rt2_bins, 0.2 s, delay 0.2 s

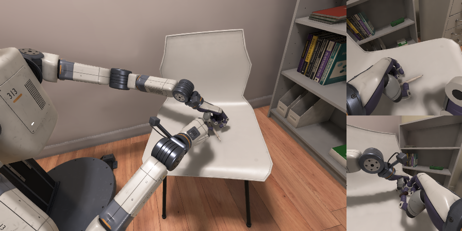R 627 -54 551, 16 71 -68, 91 16 38, 0, tips 18 35 106, 19 54 108, 6 45 63, -10 43 56, -22 42 51. L 735 -18 475, 3 -36 -93, -100 -1 -2, 15, tips 17 -25 107, 17 -68 108, 6 -44 74, -10 -40 66, -21 -39 60. Camera 499 -555 1029, 9 78 -62, 97 -21 -12

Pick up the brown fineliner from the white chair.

0 131 118 136 154 138 123 254 128 128 128 128 128 128 128 128 128 128 128 128 128 128 128 128 128 124 128 128 128 232 128 124 128 128 132 128 128 128 128 128 128 128 128 128 128
